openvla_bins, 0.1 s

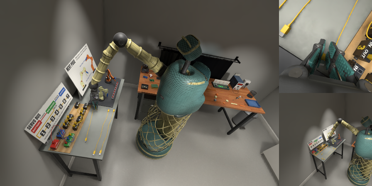R -439 141 1338, -4 92 38, -96 7 -28, 13. Base. Camera 1140, 15 -70 -70

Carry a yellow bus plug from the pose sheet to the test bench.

128 128 128 128 128 128 64 128 128 128
